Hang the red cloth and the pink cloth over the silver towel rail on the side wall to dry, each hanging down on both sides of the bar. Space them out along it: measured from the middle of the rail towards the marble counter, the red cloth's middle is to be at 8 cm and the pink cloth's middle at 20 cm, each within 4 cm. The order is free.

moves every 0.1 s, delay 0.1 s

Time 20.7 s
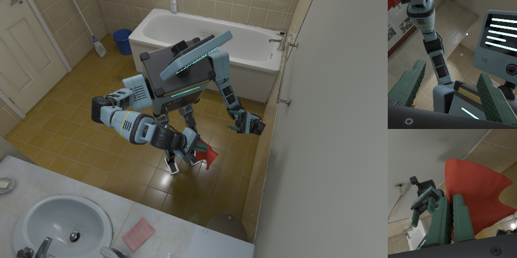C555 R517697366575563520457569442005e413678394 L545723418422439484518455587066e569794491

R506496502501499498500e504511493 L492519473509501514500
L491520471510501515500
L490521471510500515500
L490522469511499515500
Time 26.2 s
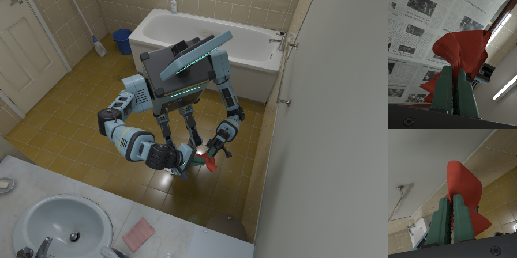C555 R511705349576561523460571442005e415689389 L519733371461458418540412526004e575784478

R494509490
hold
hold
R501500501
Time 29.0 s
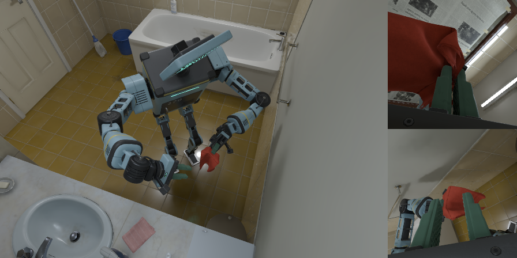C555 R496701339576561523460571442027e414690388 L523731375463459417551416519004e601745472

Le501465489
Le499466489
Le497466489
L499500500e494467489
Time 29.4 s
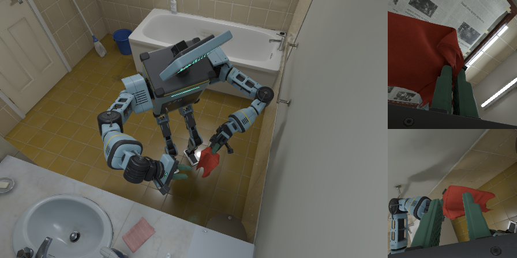C555 R496701339576561522460571442027e414690388 L523731375463459417551416519004e601730467

R500500500500500500519 Le492467489
R490510494497500502500 L506497505502501505500e499475498
R474524485494502505500 L515494514505503512500e511489513
R466533481492503507500 L521491521507504515500e518497524
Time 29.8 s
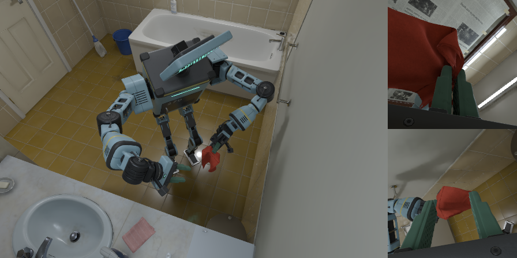C555 R491706336574565519457567439046e411692388 L526730378465459416558420515004e601720467

R465538481490502508500 L523490524508505516500e520500530
R466541481490502508500 L525490525508505517500e521500534
R466542481491503508500 L527490526508506517500e521498538
R466542481491503508500 L528489529509506515500e521495545
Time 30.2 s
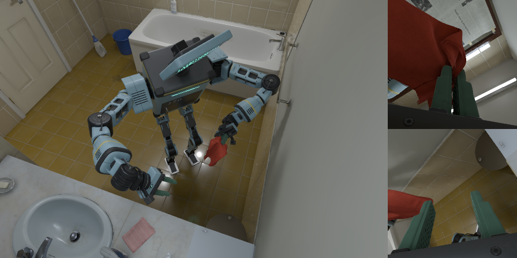C555 R476723328566575506447552433046e400696389 L537725389468461413577436500004e611719482

R466540481491503508500 L530487532509506515500e521495553
R467539481491502507500 L532486535509506514500e518494560
R467540481491502507500 L534486537510506512500
R466541481490503508500 L534486539510505510500
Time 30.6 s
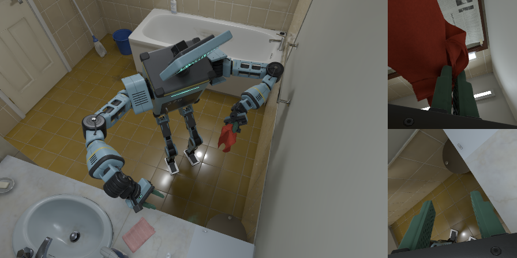C555 R461741319557582493440536429046e392701390 L551719404468468411588455485004e619717509

R466540482490503508500 L534486539510504508500
R466540481491503508500 L534486539511503505500
R466540481491503507500 L534486539511503503500
R466540481491503507500 L534487539511501501500
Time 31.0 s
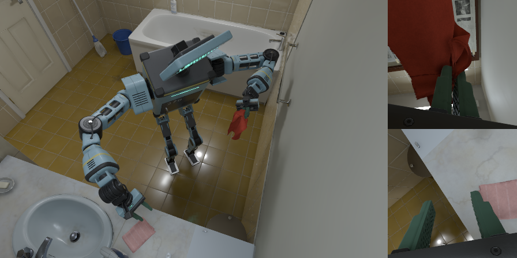C555 R446759311546586478433518428046e386706391 L566713421466480408590466474004e616721542

R467538481491502508500 L533487540512498498500
R471533483491502507500 L530486539511497494500e475518549
R476528486493502505500 L528487537510495490500e477514539
R485518491496502503500 L525488533509493488500e480508530
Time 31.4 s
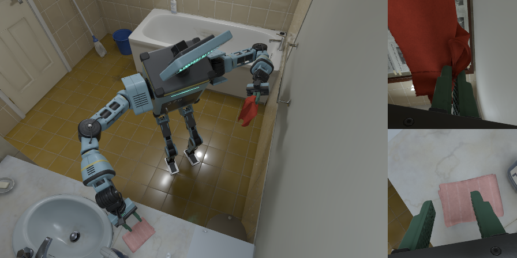C555 R433774304537587467430502429046e384711391 L580707439470497405589463473004e606728565

R493508497498501502500 L522490529509491486500e484504522
L520490526509490485500e488504517
L519491525508490485500
L518490523507491486500
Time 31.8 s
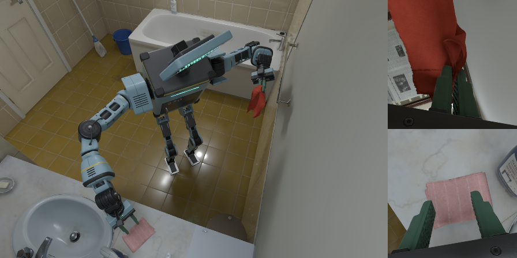C555 R431776303535587465429500429046e384711392 L589703451485515402582447480004e600730573

L517491522508491486500
L516491522508490486500
L516491523508490486500
L516490523508489487500e500498501
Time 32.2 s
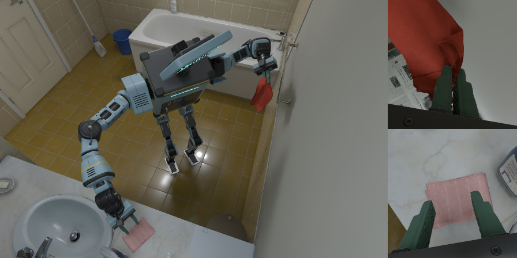C555 R431776303535587465429500429046e384711392 L597699461504528404572433484004e597729576

L516490523509489487500e504498497
L517489524509489488500
L518489525509488489500
L517490526510487489500
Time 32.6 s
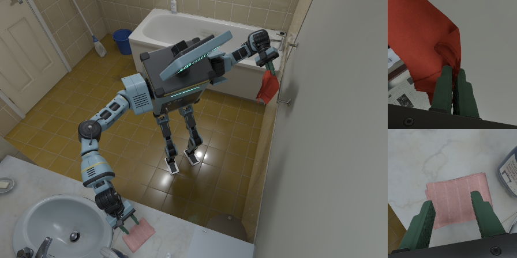C555 R431776303535587465429500429046e384711392 L604694472526538411561422485004e599728575

L517489526510487490500
R500500499 L518488527510487491500
L518488528511486491500
L517487529510485492500e513490483
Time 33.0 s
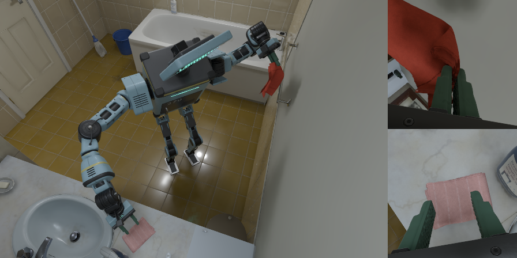C555 R431776303535587465429500429046e384711391 L612689484549545425552416484004e601724571

L517486530510485494500
L516487529509486496500
L514490525507487497500
L513490523506488498500e505491491
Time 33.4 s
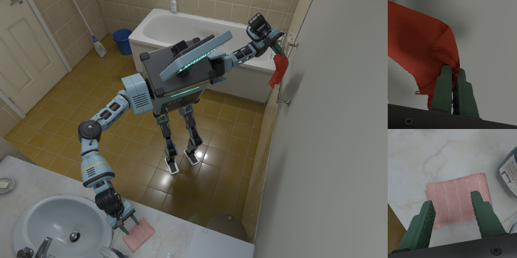C555 R431776303535587465429500429046e384711391 L619683497566549444550415484004e607720564

L518491524507488498500e497489503
L525493527507488499500e488489516
L531495530507488500500e481489525
L538498529507491500500e473488532
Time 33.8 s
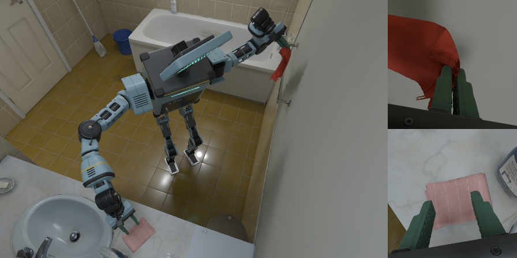C555 R431776303535587465429500429046e384711391 L630680508575554462552416484004e602715569

L542500526507494500500e469485533
L537501522506495500500e471483526
L526501515504496500500e479486517
L513501507e489493508
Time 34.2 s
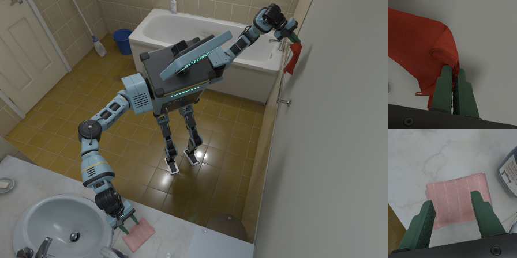C555 R431776303535587465429500429046e384711391 L645680518577558473554418481004e591708580

hold
hold
hold
hold
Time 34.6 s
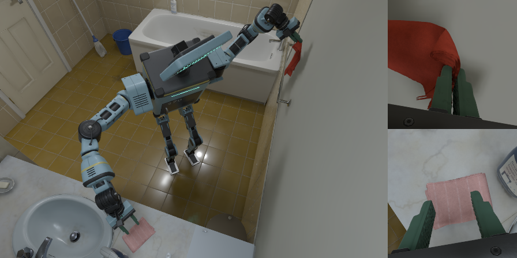C555 R431776303535587465429500429046e384711391 L646680518578557473554418481004e590708581

hold
hold
hold
hold
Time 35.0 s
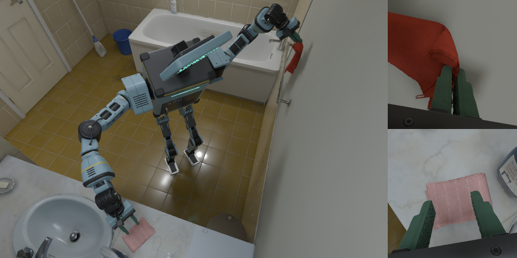C555 R431776303535587465429500429046e384711391 L646680518577557473554418481004e590708581

hold
hold
hold
hold
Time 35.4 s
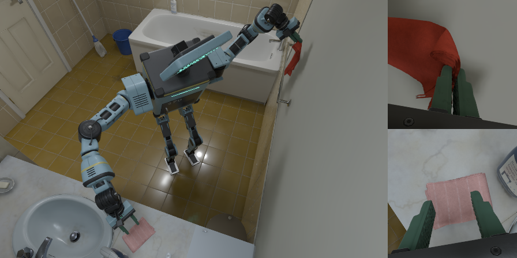C555 R431776303535587465429500429046e384711391 L646680518577557473554418481004e590708581

hold
hold
hold
hold
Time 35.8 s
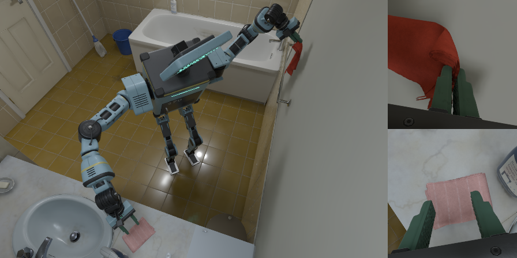C555 R431776303535587465429500429046e384711391 L646680518577557473554418481004e590708581

hold
hold
hold
hold
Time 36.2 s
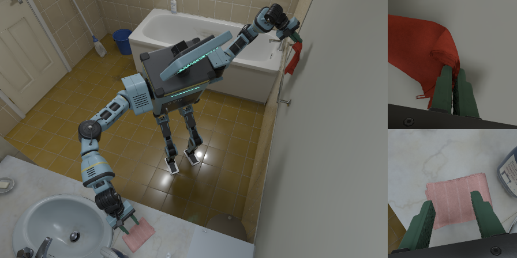C555 R431776303535587465429500429046e384711391 L646680518577557473554418481004e590708581

hold
hold
hold
hold
